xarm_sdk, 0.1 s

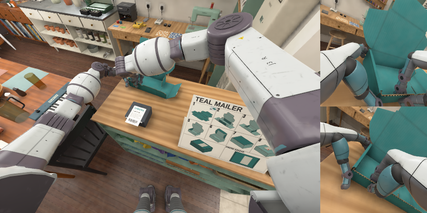R 712 153 54, 0 0 -100, 92 -38 0, 0, tips 22 37 154, 30 54 152, 7 54 150. L 790 185 33, -29 -80 -53, -94 34 0, 119, tips 20 45 130, 30 -155 136, 6 -154 138. Base. Head 0 56. Camera 114 0 646, 56 0 -83, 0 -100 0
right.set_servo_cartesian([712.0, 153.3, 53.7, -179.9, -0.1, 67.5])
right.set_gripper_position(0)
right.move_thumb(22.5, 36.5, 153.6)
right.move_index(29.8, 53.8, 151.8)
right.move_middle(7.1, 53.7, 150.4)
left.set_servo_cartesian([790.3, 185.5, 33.1, -179.6, -57.7, -110.2])
left.set_gripper_position(850)
left.move_thumb(20.3, 44.6, 129.7)
left.move_index(29.7, -154.6, 136.4)
left.move_middle(5.8, -153.7, 137.5)
base.move(0.0, 0.0, 0.0)
head.move(0.0, 56.0)

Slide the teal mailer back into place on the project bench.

right.set_servo_cartesian([712.0, 153.9, 52.6, -180.0, -0.1, 67.5])
right.move_thumb(26.9, 63.0, 145.1)
right.move_index(28.3, 38.9, 143.8)
right.move_middle(7.1, 45.2, 144.7)
left.set_servo_cartesian([790.4, 185.9, 34.0, -179.6, -57.7, -110.1])
left.move_thumb(21.2, 43.2, 130.6)
left.move_index(29.8, -156.5, 134.5)
left.move_middle(5.8, -142.8, 147.1)
base.move(-0.1, 0.1, 0.0)
head.move(0.0, 55.9)
